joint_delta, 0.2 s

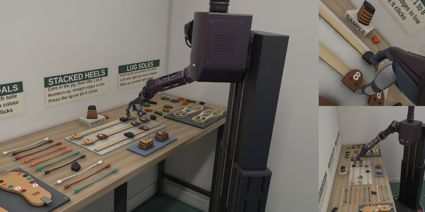R joints -32 47 15 88 26 -37 43, 291 -520 48, 0 1 -100, 77 -64 -1, 63, tips 12 1 105, 20 77 105, 5 77 105, -9 34 55, -18 32 50. Torso joints 870. Base. Camera 363 1028 601, -12 -95 -30, -99 11 5

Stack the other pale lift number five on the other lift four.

R554562431360604592437500t500500500i500500500m500500500r500500499l500500500 T501 B500500500
